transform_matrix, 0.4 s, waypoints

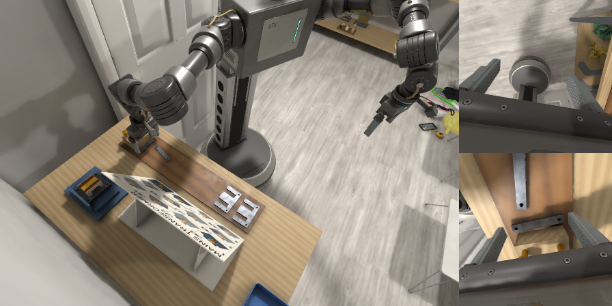R 93 -602 45, 0 0 -100, 40 -92 0, 103. L 611 71 279, 0 0 -100, 0 -100 0, 110. Base. Camera 785 -710 901, -45 36 -82, 54 84 7
right matrix: 0.918 0.397 0.002 0.093 0.397 -0.918 0.001 -0.602 0.002 0.000 -1.000 0.045; gripper: 0.103
left matrix: 1.000 0.000 0.000 0.611 0.000 -1.000 0.000 0.071 0.000 0.000 -1.000 0.279; gripper: 0.110
base: 0.000 0.000 0.000

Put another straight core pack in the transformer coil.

right matrix: 0.914 0.405 0.002 0.085 0.405 -0.914 0.001 -0.607 0.002 0.000 -1.000 0.029
left matrix: 1.000 0.000 0.000 0.611 0.000 -1.000 0.000 0.070 0.000 0.000 -1.000 0.279
